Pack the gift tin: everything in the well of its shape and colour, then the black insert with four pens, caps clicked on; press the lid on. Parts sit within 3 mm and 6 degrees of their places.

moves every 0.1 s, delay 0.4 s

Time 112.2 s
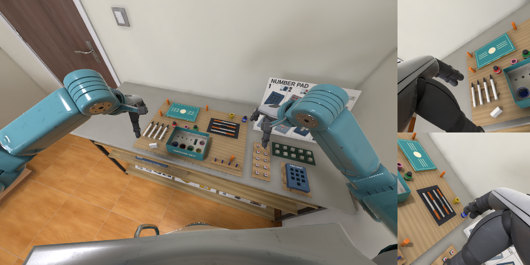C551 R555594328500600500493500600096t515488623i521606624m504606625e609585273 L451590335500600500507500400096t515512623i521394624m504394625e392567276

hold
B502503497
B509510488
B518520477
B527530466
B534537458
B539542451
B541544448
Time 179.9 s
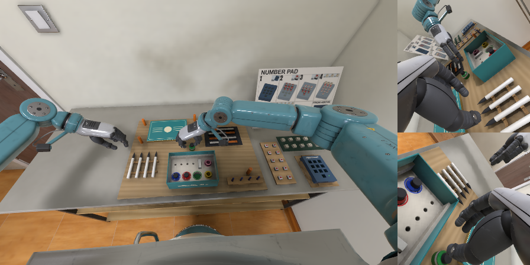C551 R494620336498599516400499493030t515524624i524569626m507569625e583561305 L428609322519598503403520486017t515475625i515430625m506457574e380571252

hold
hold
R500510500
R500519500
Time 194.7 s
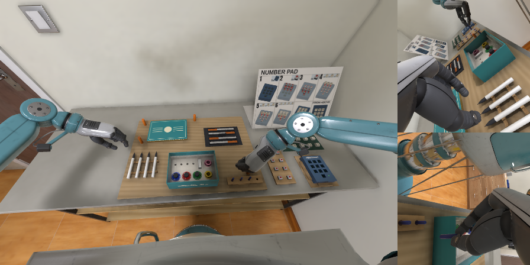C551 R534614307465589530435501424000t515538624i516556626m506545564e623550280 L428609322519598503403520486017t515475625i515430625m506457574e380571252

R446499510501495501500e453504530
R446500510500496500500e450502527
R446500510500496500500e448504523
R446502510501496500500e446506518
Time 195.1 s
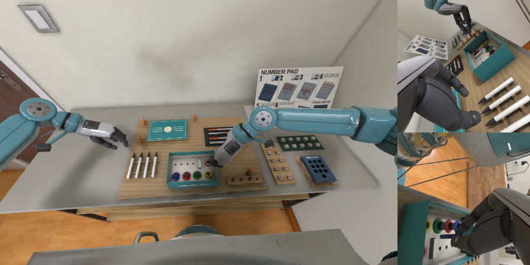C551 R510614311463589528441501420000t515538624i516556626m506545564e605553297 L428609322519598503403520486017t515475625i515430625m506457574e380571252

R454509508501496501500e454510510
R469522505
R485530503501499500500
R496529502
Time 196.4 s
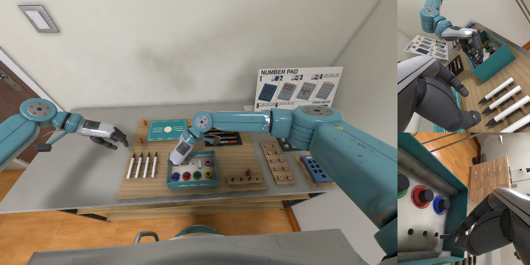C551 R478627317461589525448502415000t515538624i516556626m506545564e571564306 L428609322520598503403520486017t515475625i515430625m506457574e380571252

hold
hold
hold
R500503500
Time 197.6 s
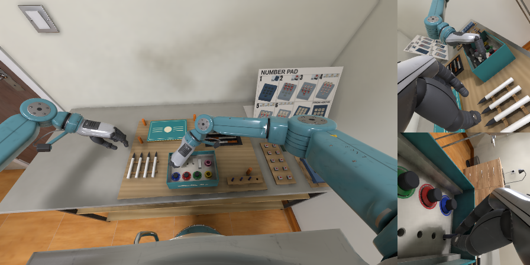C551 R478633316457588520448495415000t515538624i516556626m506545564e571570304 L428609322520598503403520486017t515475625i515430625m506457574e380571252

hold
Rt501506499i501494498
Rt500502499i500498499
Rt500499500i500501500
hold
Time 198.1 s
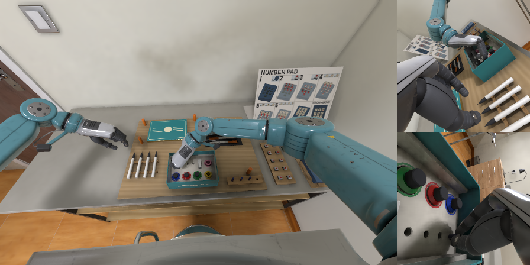C551 R478634317457588521448495415000t515538624i516555626m506545564e570570304 L428609322520598503403520486017t515475625i515430625m506457574e380571252

Rt500498500i500502500
Rt500498500i499503500
Rt500496500i499504500
Rt500497500m500500502
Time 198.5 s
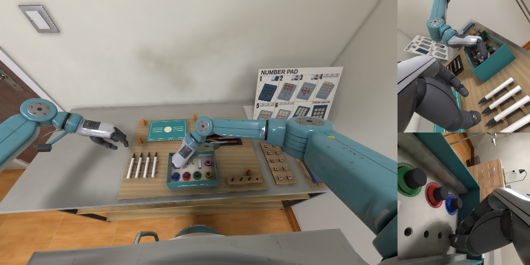C551 R478634316457588520448495415000t515537625i516556626m506545564e570570304 L428609322520598503403520486017t515475625i515430625m506457574e380571252

Rt500499500
Rm500498505
Rm500499504
hold
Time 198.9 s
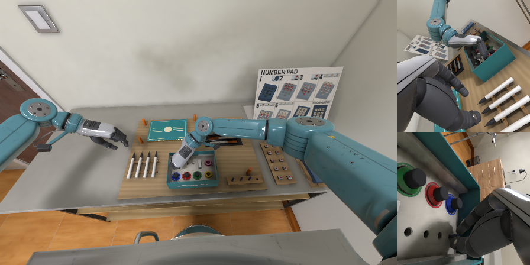C551 R478634316457588520448495415003t515534625i516559626m506545564e570570304 L428609322520598503403520486017t515475625i515430625m506457574e380571252

Rm500500502
Rm500500502
Rm500500502
R500498500m500500502
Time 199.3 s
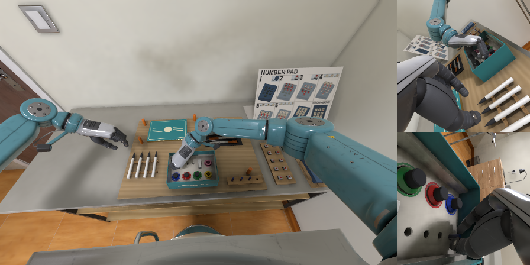C551 R478634316457588520448495415004t515533625i515561626m506544569e570570304 L428609322520598503403520486017t515475625i515430625m506457574e380571252

R500488500m500500502
R500476500m500500502
R500472500m500500502
R502474500499500500500t500498500i500501500e507484506
R510481498498501499500t500497500i500502500e512485504
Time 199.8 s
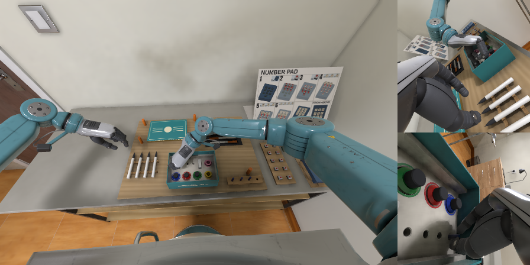C551 R478632316457588521448495415004t515533625i515561626m506543572e571569304 L428609322520598503403520486017t515475625i515430625m506457574e380571252

R521487496497502496500
R535493494496503494500
R545497492496504493500
R550500491495505492500e538488492
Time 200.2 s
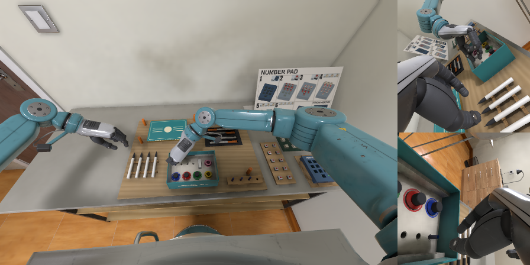C551 R479622316458589520448494415005t515532625i515562626m506543574e575563306 L428609322520598503403520486017t515475625i515430625m506457574e380571252

R551500490494505492500e537486490
R552500490494504491500
R552500490494504491500
R552500491494505491500
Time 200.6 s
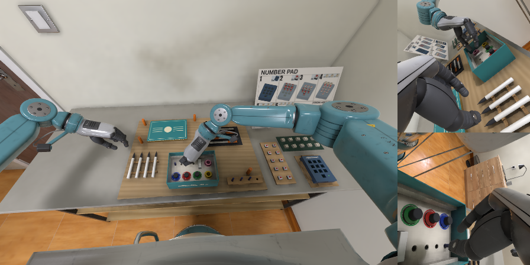C551 R497620313468593517442495419007t515531625i515563626m506543574e589558304 L428609322520598503403520486017t515475625i515430625m506457574e380571252

R552500491494505492500e532489481
R552500491494504492500e530488480
R552500491495504491500e528489478
R550500490495504491500e526491477
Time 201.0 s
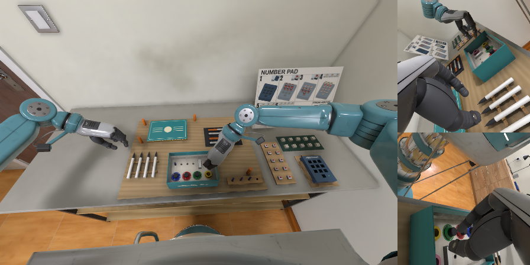C551 R520620309481598511436496423007t515531625i515563626m506543574e604553297 L428609322520598503403520486017t515475625i515430625m506457574e380571252

R547500491495504492500e522493478
R536502494495504494500e515495484
R524504496497503496500
R512503498499501497500
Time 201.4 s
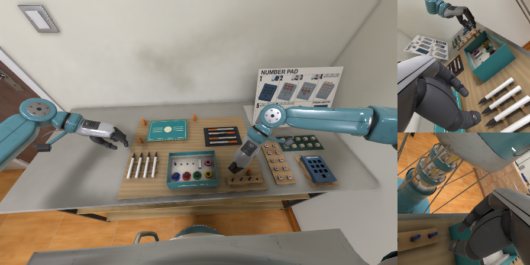C551 R543620304493600505431499428007t515530625i515563626m506543574e617549288 L428609322520598503403520486017t515475625i515430625m506457574e380571252

hold
hold
hold
R500510500
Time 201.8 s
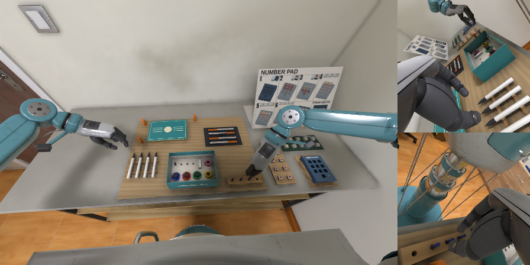C551 R554621302500600500428500431007t515530625i515563626m506543574e622547282 L428609322520598503403520486017t515475625i515430625m506457574e380571252

R501520500
R500524500
R500524500
R500523500
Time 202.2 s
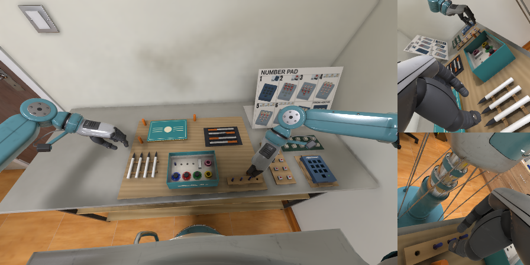C551 R554622302500600500428501431007t515530625i515563626m506543574e622548283 L428609322520598503403520486017t515475625i515430625m506457574e380571252

R500519500500500500500
R500511500
hold
R500500500500500500500
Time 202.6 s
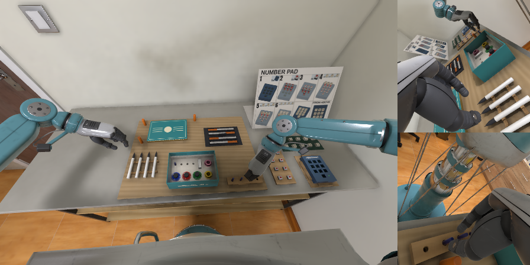C551 R555633302500600500428500431007t515530625i515563626m506543574e619553284 L428609322520598503403520486017t515475625i515430625m506457574e380571252

Rt500505500i500495500
Rt500507500i501493500
Ri501493500
Rt500506499i501492499
Rt500506499i501493499
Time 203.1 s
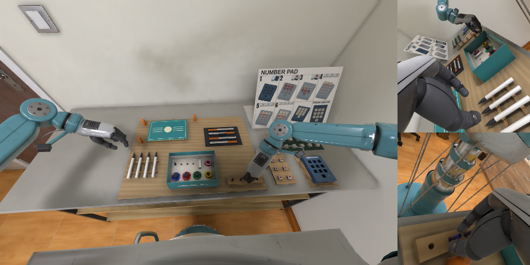C551 R555635302500600500428500431007t515531625i515563626m506543574e619554284 L428609322520598503403520486017t515475625i515430625m506457574e380571252

Rt500504499i500495499
Rt501508497i501492497m500500497
hold
Rt501510497i502491497m500500497
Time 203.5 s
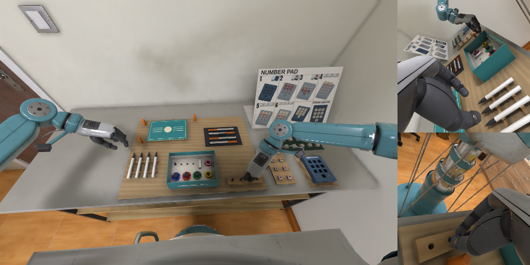C551 R555635302500600500428500431000t515537625i516556626m506543574e619554284 L428609322520598503403520486017t515475625i515430625m506457574e380571252

R500499500t501509498m500500497
R500491500
R500482500m500500497
R500479500e504488499
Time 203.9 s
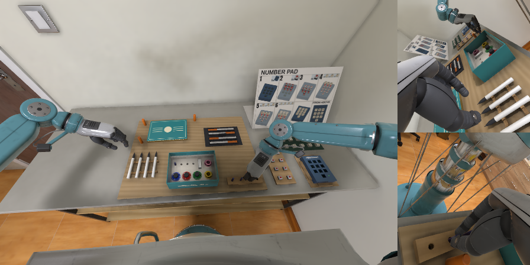C551 R555635302500600500428500431000t515537624i516555626m506543572e619554284 L428609322520598503403520486017t515475625i515430625m506457574e380571252

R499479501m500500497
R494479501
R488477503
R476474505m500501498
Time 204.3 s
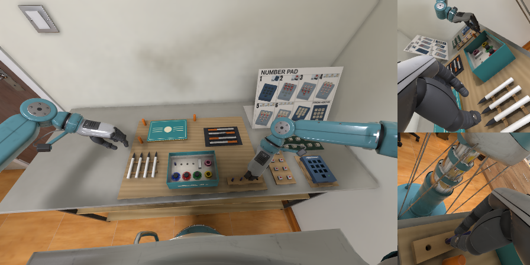C551 R555630302500600500428500431000t515538625i517555626m506544568e620551284 L428609322520598503403520486017t515475625i515430625m506457574e380571252

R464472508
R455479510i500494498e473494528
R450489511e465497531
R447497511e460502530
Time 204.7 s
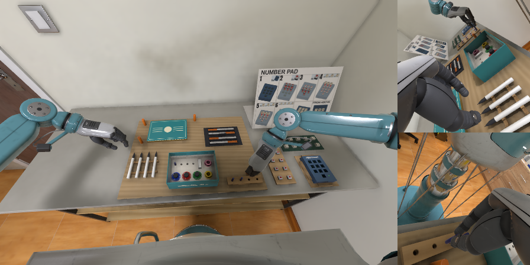C551 R551621303501600500428500431000t515540624i517552626m506544566e619548286 L428609322520598503403520486017t515475625i515430625m506457574e380571252

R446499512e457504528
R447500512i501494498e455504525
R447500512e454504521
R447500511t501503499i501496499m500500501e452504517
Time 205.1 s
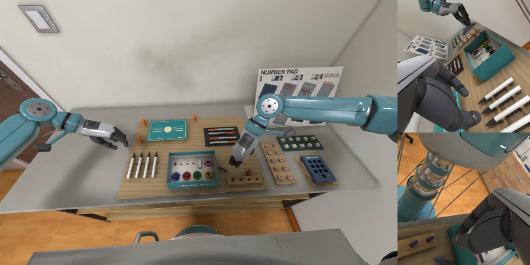C551 R531614307501600500428500431000t515540624i517551625m506545565e604547298 L428609322519598503403520486017t515475625i515430625m506457574e380571252

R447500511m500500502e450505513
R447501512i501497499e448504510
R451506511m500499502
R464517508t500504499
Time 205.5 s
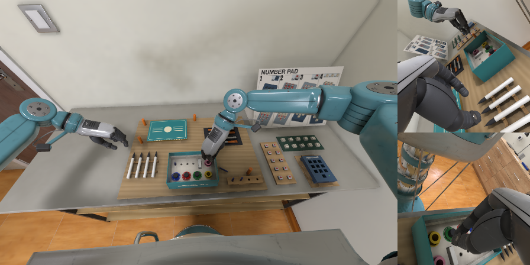C551 R509613312501600499428500431000t515540624i517551625m506545565e584548308 L428609322519598503403520486017t515475625i515430625m506457574e380571252

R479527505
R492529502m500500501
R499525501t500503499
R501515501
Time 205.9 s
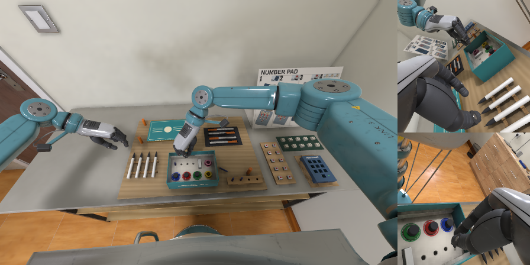C551 R487615316501600499428500431000t515540624i517551625m506544567e564552310 L428609322519598503403520486017t515475625i515430625m506457574e380571252

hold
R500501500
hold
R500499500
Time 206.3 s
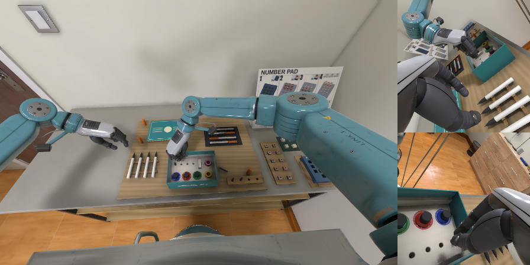C551 R484626317501600499428500431000t515540624i517552626m506544568e559558308 L428609322519598503403520486017t515475625i515430625m506457574e380571252

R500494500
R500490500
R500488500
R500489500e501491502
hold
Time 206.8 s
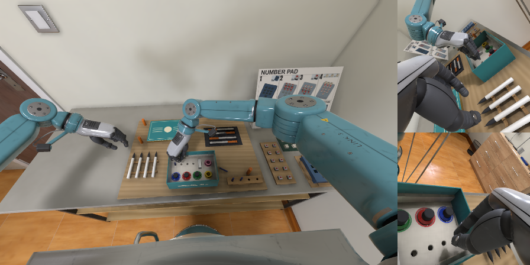C551 R483626317500600500428500431000t515540624i517551626m506544568e560558309 L428609322520598503403520486017t515475625i515430625m506457574e380571252

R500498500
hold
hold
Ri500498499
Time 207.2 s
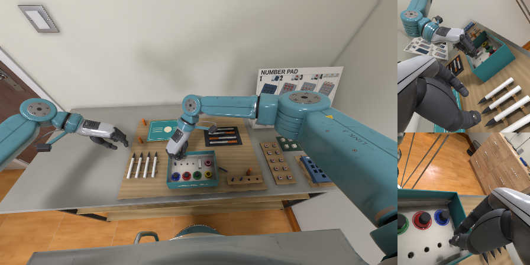C551 R484622318500600500428500431000t515540624i517551626m506544568e560555309 L428609322520598503403520486017t515475625i515430625m506457574e380571252

Rt500497500i499506501
Rt500482503i498522504m500500502
Rt498461502i498543501m500500504
Rt500455499i499545497m500500506
Rt501465497i500530496m500500502
Rt501479496i500519496m500500503
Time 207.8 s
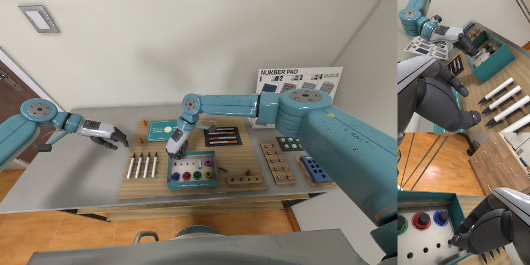C551 R484622317500600500428500431000t515539624i517554626m506544568e561555309 L428610322520598503403520486017t515475625i515430625m506457574e380571252

hold
Rt500496499
hold
R506500499501499501500t500510502i500489502
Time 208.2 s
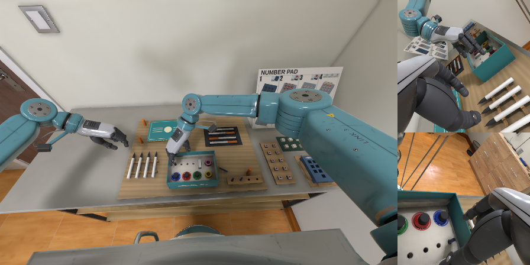C551 R484622317500600500428500431063t515493625i515599626m506544573e561555309 L428609322520598503403520486017t515475625i515430625m506457574e380571252

R517500498502498502500t500512502i500483500
R532500497503496504500t500513501i500483495
R545500496504493506500t500510500i500487489e549498496
R553500495505492507500i501488484e556497491
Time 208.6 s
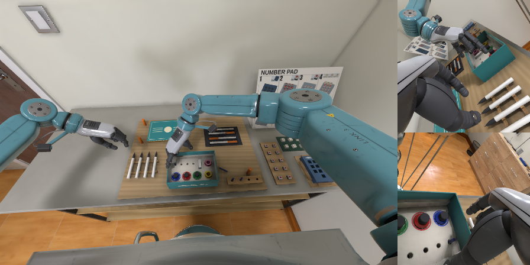C551 R484622317500600500428500431072t515487623i515606623m506544575e562555309 L428609322520598503403520486017t515475625i515430625m506457574e380571252

R556500494506491507500i501489488e557498485
R557500493506491507500t500500497i501490493e556499479
R557501493505491507500t500504494i501490499e553499475
R551509495505491507500t501510486i501488500e544503474
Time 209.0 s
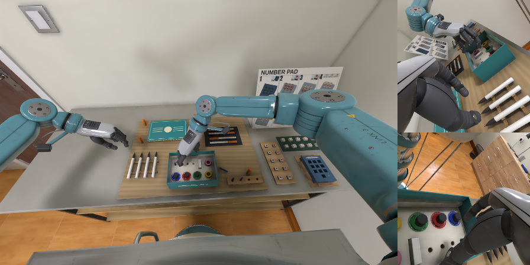C551 R498621316493600505433499425046t515503627i515583617m506544575e581554307 L428609322520598503403520486017t515475625i515430625m506457574e380571252

R539524497505491508500t501511483i501495500e529511478
R524533497505492507500t501510487i501495500
R511531499503494505500t500509494
R503522500502496502500t501509498
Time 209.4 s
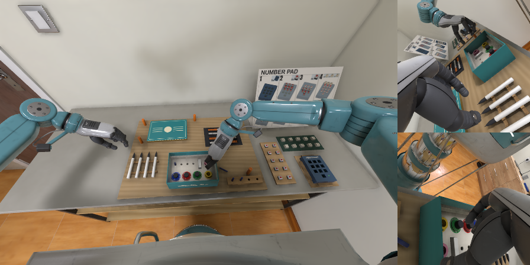C551 R522622314481597513444500417035t515507622i517570608m506544575e603554298 L428609322520598503403520486017t515475625i515430625m506457574e380571252

R500511500t501511500
Rt501505500
Rt501503500
Rt501502500
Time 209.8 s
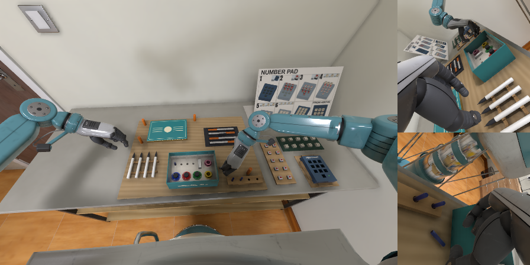C551 R531634313470594516453500412018t516520607i518564608m506544575e607561293 L428609322520598503403520486017t515475625i515430625m506457574e380571252

Rt500503500
Rt500501499i500498499m500500499
Rt500502500i499500500
Rt500501500
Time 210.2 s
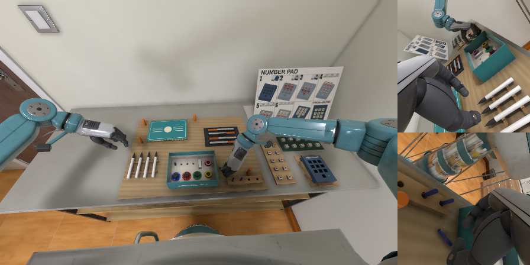C551 R531636313470594516453500412010t518528607i518563608m506544575e607561293 L428609322520598503403520486017t515475625i515430625m506457574e380571252

Rt500501500i500501500
Rm500500501
hold
R500502500500501501500
R500509500500502501500
R500516500500503500500
R500517499
R500514500500501500500
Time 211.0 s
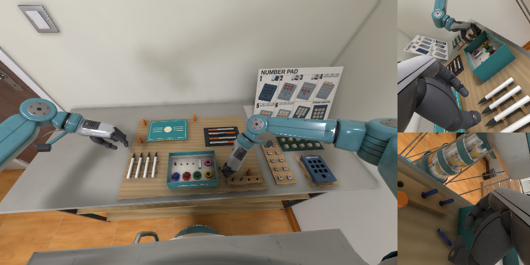C551 R531636313470594516453500412007t518531606i518563608m507543574e607561293 L428609322520598503403520486017t515475625i515430625m506457574e380571252

R500511499
R500509500
R500509500
R500508500
